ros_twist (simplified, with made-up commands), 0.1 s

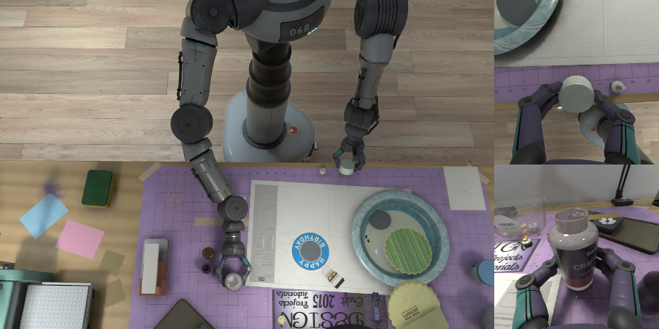R 529 -379 43, 88 -41 -26, -42 -91 0, 31, tips 0 -21 95, 8 21 97, -8 21 96. L 401 12 42, 39 -19 -90, -58 -81 -8, 31, tips 0 22 97, 8 -20 97, -8 -21 97. Camera 580 -367 979, -30 15 -94, 45 90 0

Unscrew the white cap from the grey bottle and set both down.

right_twist: {linear: {x: 0.000, y: -0.003, z: -0.016}, angular: {x: 0.00, y: 0.00, z: 0.00}}
right_gripper: {position: 0.016}
right_thumb: {thumb_x: 0.000, thumb_y: 0.000, thumb_z: 0.000}
right_index: {index_x: 0.000, index_y: 0.000, index_z: 0.000}
right_middle: {middle_x: 0.000, middle_y: 0.000, middle_z: 0.000}
left_twist: {linear: {x: 0.007, y: 0.017, z: -0.050}, angular: {x: 0.03, y: -0.05, z: -0.02}}
left_gripper: {position: 0.016}
left_thumb: {thumb_x: 0.000, thumb_y: 0.000, thumb_z: 0.000}
left_index: {index_x: 0.000, index_y: 0.000, index_z: 0.000}
left_middle: {middle_x: 0.000, middle_y: 0.000, middle_z: 0.000}
